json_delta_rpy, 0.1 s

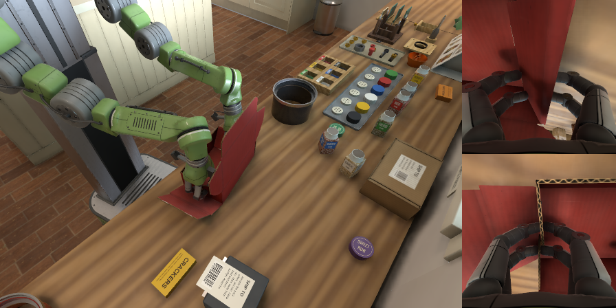R 532 -111 28, 0 -1 -100, 2 100 -1, 0, tips 19 -2 140, 18 12 144, -18 7 130, -18 -7 130. L 567 101 26, 28 -12 -95, 4 99 -12, 41, tips 18 24 131, 18 -33 133, -18 -25 131, -18 23 130. Base. Camera 813 -455 727, -29 57 -77, 89 46 0

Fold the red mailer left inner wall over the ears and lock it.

{"left": {"position": {"x": 0.4, "y": 1.8, "z": -2.3}, "rotation": {"roll": 1.1, "pitch": -1.7, "yaw": 0.6}, "grip": 0.35, "thumb": {"thumb_x": 0.0, "thumb_y": 2.3, "thumb_z": 0.0}}}
